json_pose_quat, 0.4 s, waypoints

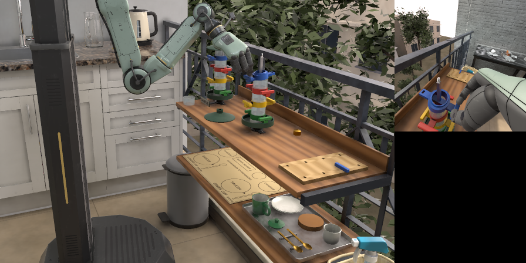R 556 -89 235, 42 10 -90, 24 -97 0, 5, tips 23 37 147, 22 70 147, 8 52 87, -14 49 77. Base. Camera 77 -1512 570, 19 91 -36, 98 -20 1
{"arm": {"position": [0.556, -0.089, 0.235], "rotation": [0.026, -0.968, -0.116, -0.223], "gripper": 0.005, "thumb": [0.023, 0.037, 0.147], "index": [0.022, 0.070, 0.147], "middle": [0.008, 0.052, 0.087], "ring": [-0.014, 0.049, 0.077]}, "base": [0.000, 0.000, 0.000]}

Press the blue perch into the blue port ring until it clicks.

{"arm": {"position": [0.560, -0.090, 0.220], "rotation": [0.024, -0.970, -0.114, -0.215], "gripper": 0.017, "thumb": [0.018, 0.029, 0.149], "index": [0.021, 0.080, 0.150], "middle": [0.008, 0.052, 0.089], "ring": [-0.014, 0.049, 0.079]}, "base": [0.000, 0.000, 0.001]}
